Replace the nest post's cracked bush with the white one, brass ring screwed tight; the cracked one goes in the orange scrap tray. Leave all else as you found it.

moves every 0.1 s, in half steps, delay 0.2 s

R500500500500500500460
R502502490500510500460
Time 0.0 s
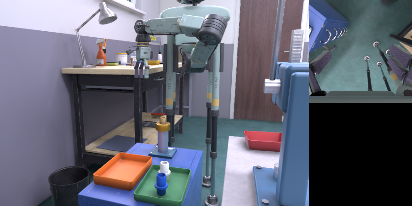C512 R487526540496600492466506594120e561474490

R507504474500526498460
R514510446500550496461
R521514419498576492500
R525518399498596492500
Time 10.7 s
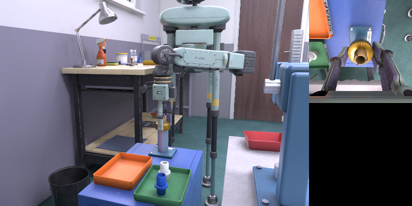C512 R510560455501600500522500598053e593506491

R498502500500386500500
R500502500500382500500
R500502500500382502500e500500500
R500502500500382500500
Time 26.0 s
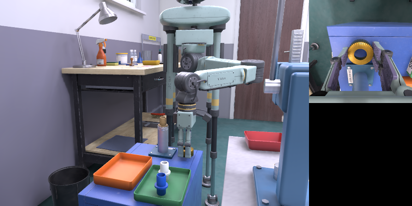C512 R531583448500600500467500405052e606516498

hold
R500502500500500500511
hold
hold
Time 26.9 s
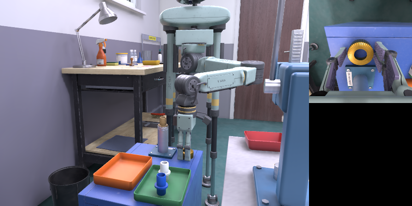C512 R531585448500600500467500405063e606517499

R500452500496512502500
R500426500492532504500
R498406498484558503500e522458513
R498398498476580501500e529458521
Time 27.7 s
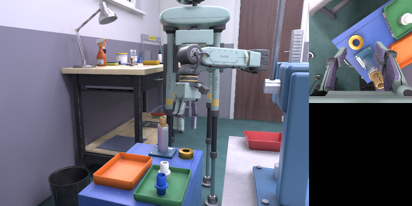C512 R530554449493598479413484454063e613502504

R434462548463592481500
R420488553463586479500
R429516536473564481500
R454540506486534490500
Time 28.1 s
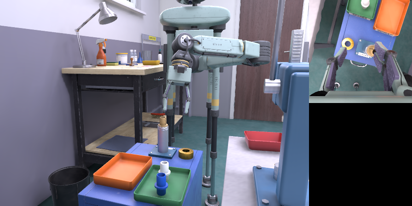C512 R517545457486591461402494521063e613496505

R478548485496512498500
R493540484
R496524490500500500500
hold
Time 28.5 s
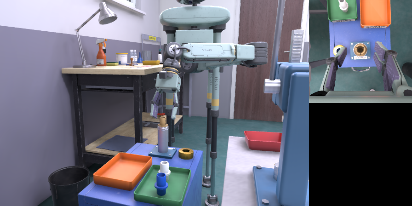C512 R511552457484589458407500536063e609498502

hold
hold
R500500500500500500460
R500500500500500500460
R500500500500500500460
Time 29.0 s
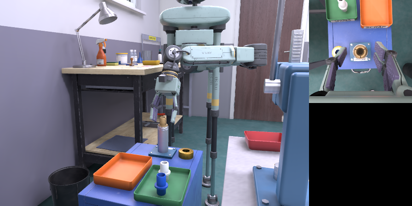C512 R510554456484589458407500536062e609500501

R500500500500500500460
R500500500500500500460
R500500500500500500460
hold
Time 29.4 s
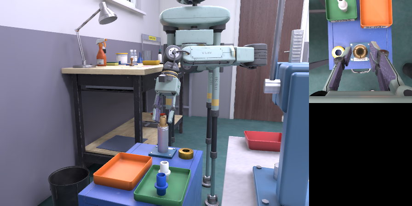C512 R510554456484589458407500536037e609500501

hold
hold
hold
hold
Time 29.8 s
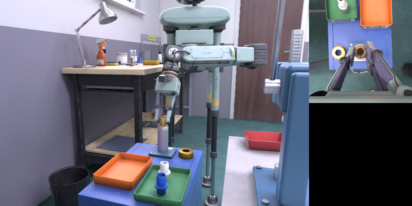C512 R510554456484589458407500536024e609500501

hold
R500492500
R500478500
R498460498
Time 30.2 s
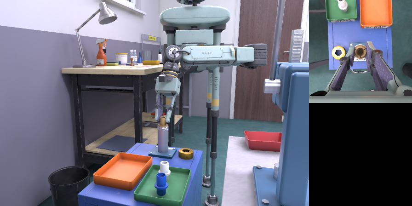C512 R510554456484589458407500536024e609500501

R494440494
R479446475500502500500
R456468447500504500500
R438498424500504500500
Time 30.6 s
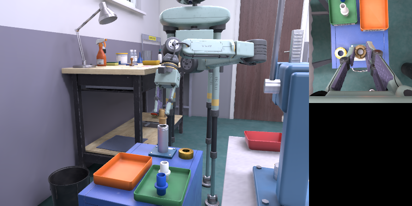C512 R510545455484589458407500536024e608496501

R433514418500506500500
R433524418498506502500
R437534422498506502500
R442552430
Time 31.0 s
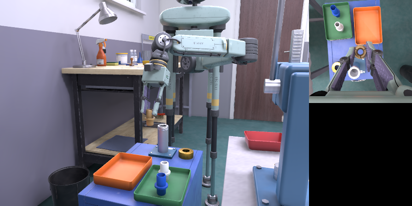C512 R497544440483590459408500540024e596495494

R450572438498504500500
R464586453
R475594469498502502500
R487588484498502502500
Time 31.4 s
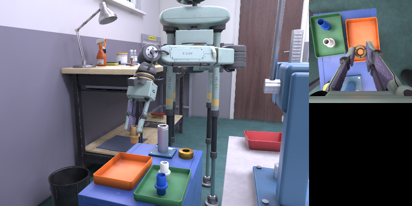C512 R486556426481590460410500543024e582501487

R494570494
R500548500
R502532502
R502520500
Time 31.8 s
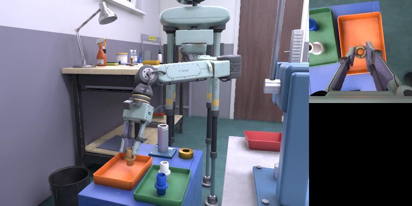C512 R483572423480589459410500543024e577510486

R500508500
hold
hold
R500502502500500500516
hold
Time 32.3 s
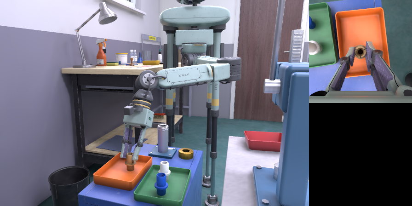C512 R483575423480589459410500543024e577512486

hold
hold
hold
hold
hold
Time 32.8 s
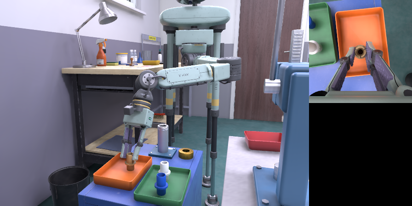C512 R483575423480589459410500543024e577513486

hold
hold
hold
R500490500
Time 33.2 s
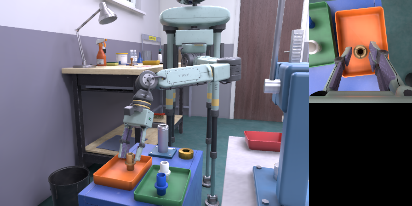C512 R483576423480589459410500543040e577513486

R502474502
R510450498500498500500
R524428491500496500500
R549434474500490500500
R576462454498484500500
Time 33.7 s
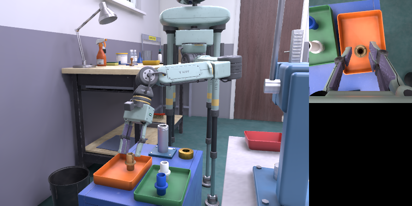C512 R484570423480589459410500543040e578510486

R594494439498482500500
R596508437498482500500
R578516449498484502500
R547524468498490502500
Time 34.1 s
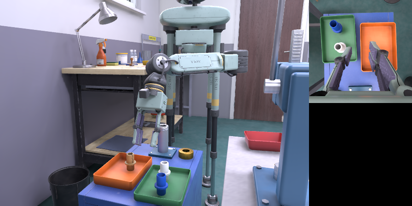C512 R498562415484589456406500534040e585506488

R521524485500496500500
R506514496
hold
hold
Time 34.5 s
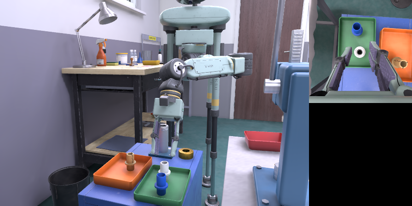C512 R510566407487588455404500527040e590508490

hold
R500518500
R500538500
R500546500
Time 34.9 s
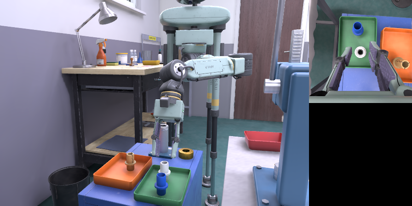C512 R510567407487588455404500527040e590509490

R500540502
R500524502
hold
R500500500
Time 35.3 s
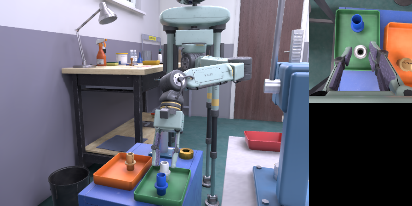C512 R510575408487588455404500527040e589513490

hold
R500500500500500500460
hold
hold
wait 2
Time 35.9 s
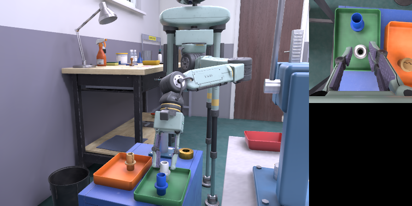C512 R510575408487588455404500527031e589513490

hold
hold
hold
R500496500
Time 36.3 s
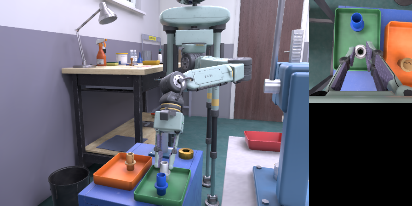C512 R510575408487588455404500527024e589513490

R500482500
R500462500
R500430508
R501408520
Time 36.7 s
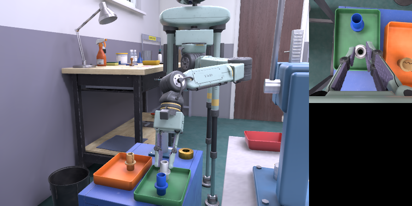C512 R510574408487588455404500527024e590512490

R500408550500502500500
R503426578500504500500
R503446600500506500500
R502458608502508500500e547478528
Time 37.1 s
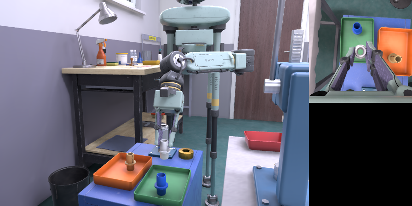C512 R510557413487588454404500527023e593504491

R500464610502508498500e539478525
R502464612502506498500e535476525
R502472612502506500500
R503488604502506500500
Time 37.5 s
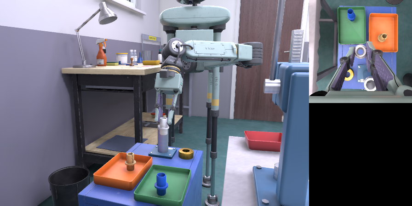C512 R510546437485588454405501533023e605496499

R502510576
R499524540502502500500
R499522516
R500508504
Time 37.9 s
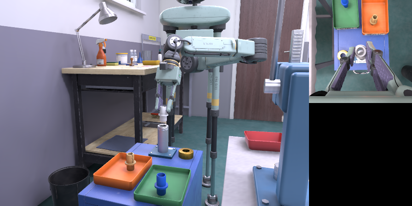C512 R511544454484588455406501535023e609495502

hold
hold
R500510500
R500518500
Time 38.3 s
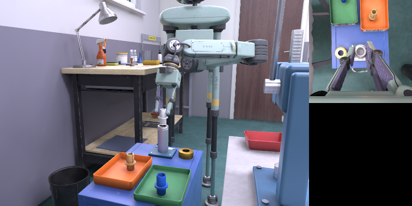C512 R511547457483588456407500536023e609496502

R500526500
R500526500
R500528500
R500524500
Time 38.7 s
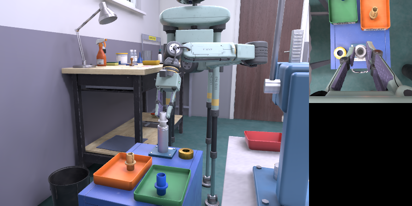C512 R511552456483588456407500536023e610498502

R500514500
hold
hold
R500502500500500500540
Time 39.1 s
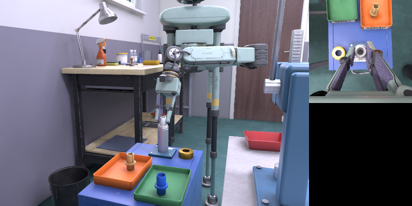C512 R511554456483588456407500536024e610500501

R500500500500500500540
R500498500500500500540
R500494500500500500540
R502480502
R506466504502496500500
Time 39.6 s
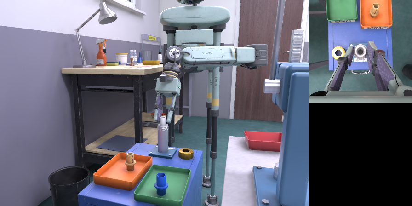C512 R511554456483588456407500536035e610500502

R520450501512480506500
R538446491522456515500
R557466476531430521500
R565496466539410523500
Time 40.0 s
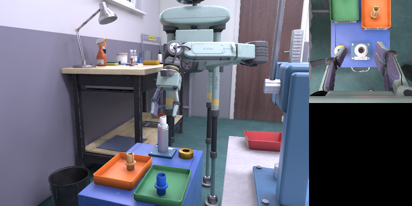C512 R512548457484589457405497530068e610497502

R563526464543400519500
R557548468542398513500
R539576479534404507500
R522598489528414503500
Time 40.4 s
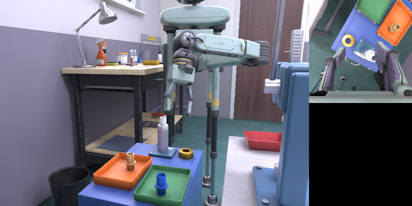C512 R525546451490596475407482469068e613498504

R508610496524426499500
R502610500520436497500
R500584502512452496500
R500552502506470496500
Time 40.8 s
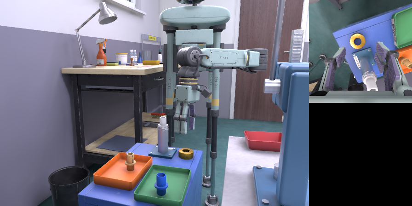C512 R531564448497600493445493417068e609505500

R500524500502486498500
hold
hold
hold
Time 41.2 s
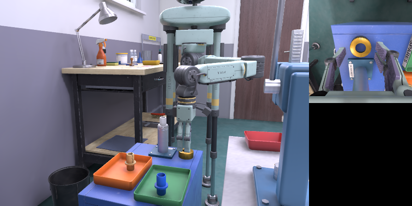C512 R531577448501600500468500405068e606511498

hold
R500514500500500502496
R500530500
R500536500502500500500
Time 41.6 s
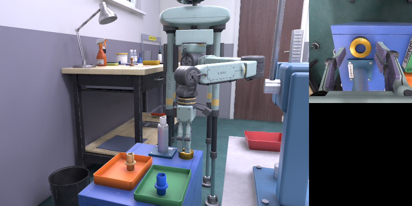C512 R531577448500600499467500405068e606511498

R500532500e494522498
R500520500
hold
hold
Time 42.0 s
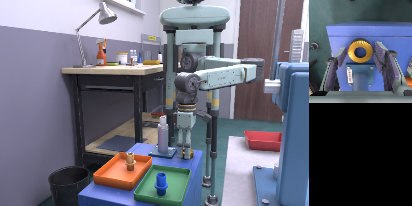C512 R531584448500600500467500405064e605515498

hold
R500500500500500500460
R500500500500500500460
R500500500500500500460
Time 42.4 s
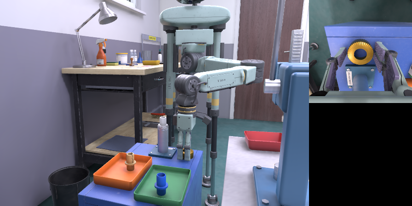C512 R531585448500600500467500405064e606516498

R500500500500500500460
R500500500500500500490
R500500500500500500490
R500500500500500500490
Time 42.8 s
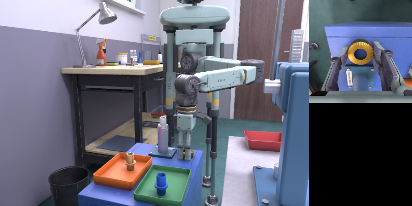C512 R531585448500600500467500405052e606516498

hold
R500492500
R500478500
R500454500500498500500
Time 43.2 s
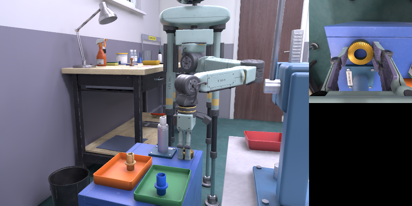C512 R531585448500600500467500405052e606516498

R500426500500492500500
R500406500500488500500
R500396500500488500500
R498394500500486500500
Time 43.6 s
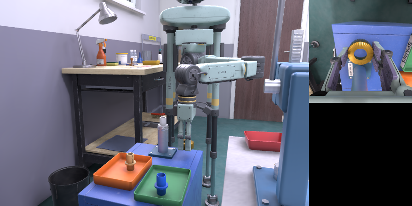C512 R531571448500600500472500404052e606509498

R494396502500484500500
R474410509500484500500
R443432520500482500500e461468481
R419460527500480500500
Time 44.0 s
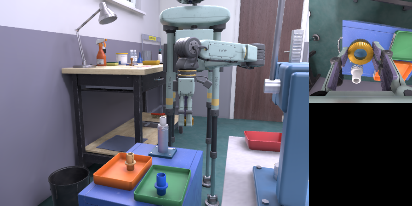C512 R530551448500600499481499402052e606500499

R415492531502482500500
R429512526500486500500
R457524515500492500500
R482522505500496500500
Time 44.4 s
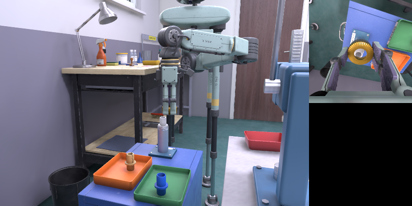C512 R514545454500600500494500400052e596494494

hold
hold
hold
R500516500
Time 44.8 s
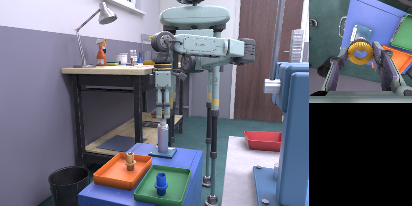C512 R510549455500600500497500400052e592495492

R500532500
R500540500
R500538500
R500532500
